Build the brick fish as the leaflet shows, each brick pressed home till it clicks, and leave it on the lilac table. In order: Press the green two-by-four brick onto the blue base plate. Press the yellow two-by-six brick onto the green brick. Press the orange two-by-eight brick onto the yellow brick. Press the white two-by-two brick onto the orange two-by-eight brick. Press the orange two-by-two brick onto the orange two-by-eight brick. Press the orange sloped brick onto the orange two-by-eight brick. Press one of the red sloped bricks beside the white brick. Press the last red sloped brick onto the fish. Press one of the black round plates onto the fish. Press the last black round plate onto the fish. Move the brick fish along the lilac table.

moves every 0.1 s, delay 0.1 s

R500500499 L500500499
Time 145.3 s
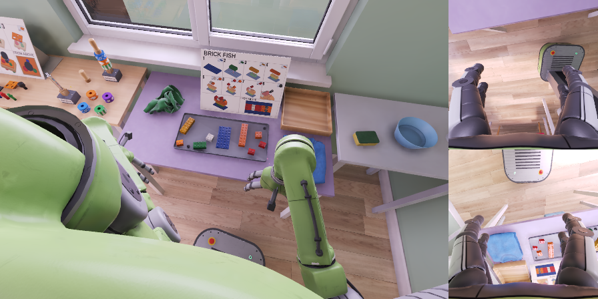C563 R537659294500600500406500535126t518426647i518574647m482574647r482426647e553617222 L415675319500600500594500465126t518574647i518426647m482426647r482574647e461622258

B501503500
B505509500
B509518500
L498501502 B514528500
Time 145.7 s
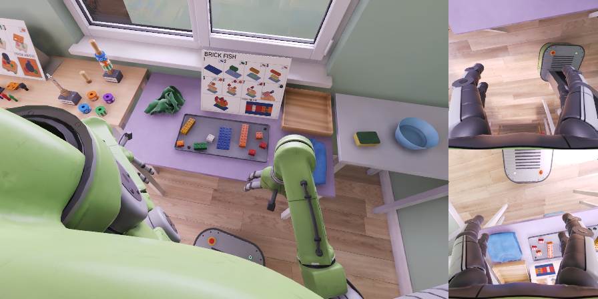C562 R537659295500600500406500535126t518426647i518574647m482574647r482426647e551617224 L414675319500600500594500465126t518574647i518426647m482426647r482574647e460622260

B518537500
B522544500
B525549500
B527554501
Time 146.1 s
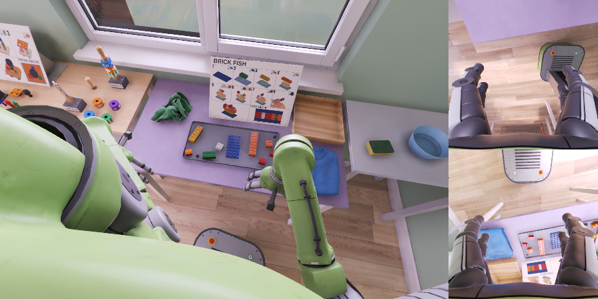C563 R537659295500600500406500535126t518426647i518574647m482574647r482426647e554617221 L414675319500600500594500465126t518574647i518426647m482426647r482574647e463622257

B528557501
B529559500
B529559500
B528558500
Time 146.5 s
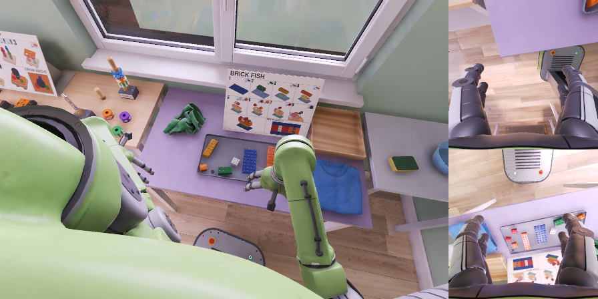C563 R537659294500600500406500535126t518426647i518574647m482574647r482426647e553617222 L415675319500600500594500465126t518574647i518426647m482426647r482574647e461622258

B527555500
B525550500
R502499498 B522544501
B519537500
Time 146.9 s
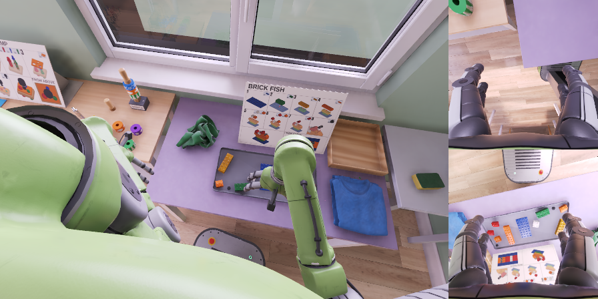C563 R538659294500600500406500535126t518426647i518574647m482574647r482426647e556617219 L415676318500600500594499465126t518574647i518426647m482426647r482574647e464622255

B515530500
B510521500
B506512500
hold
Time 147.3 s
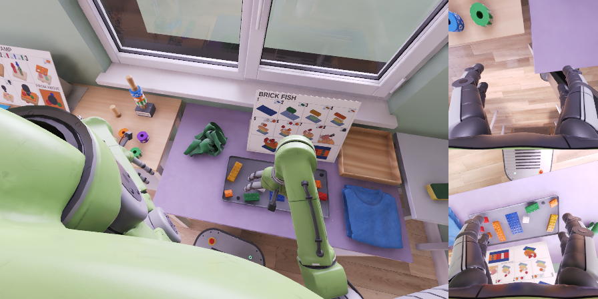C563 R538659294500600500406500535126t518426647i518574647m482574647r482426647e554617220 L416676318500600500594500465126t518574647i518426647m482426647r482574647e463622257

hold
hold
hold
hold
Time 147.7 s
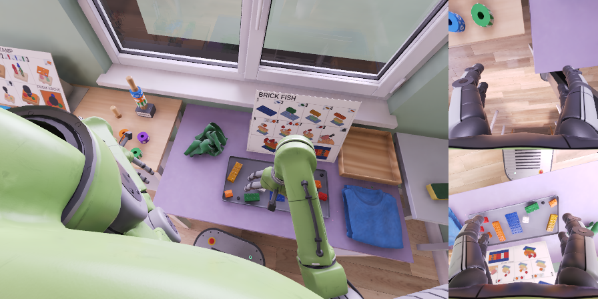C563 R537659295500600500406500535126t518426647i518574647m482574647r482426647e552617223 L415675319500600500594500465126t518574647i518426647m482426647r482574647e461622259

hold
R498506500500505499500t500505500i500495500m500495500r500505500
R499512499501509498500t500510500i500490500m500490500r500510500
R499515499502511498500t500512500i500489500m500489500r500511500
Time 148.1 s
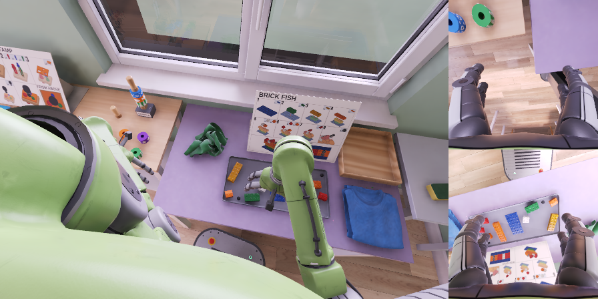C563 R537661294502600500409502541121t518431647i518568647m482568647r482432647e553618221 L415676318500600500594500465126t518574647i518426647m482426647r482574647e462622258

R500516499501512498500t500510500i500489500m500489500r500511500
R500516499501512498500t500507500i500489500m500489500r500511500
R499515499501512498500t500505500i500489500m500489500r500511500
R498515500501512498500t500505500i500489500m500489500r500511500
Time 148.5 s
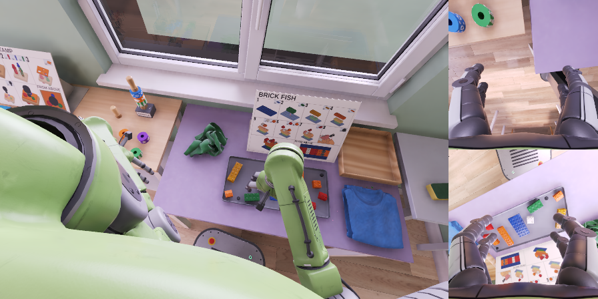C563 R537668295505600501418504557096t518443647i518555647m482555647r482445647e553621221 L415675319500600500594500465126t518574647i518426647m482426647r482574647e461622258

R498516499501511498500t500506500i500489500m500489500r500511500
R499516499501511497500t500507500i500489500m500489500r500511500
R500516499501512497500t500508500i500489500m500489500r500511500
R500516500501512498500t500509500i500489500m500489500r500511500
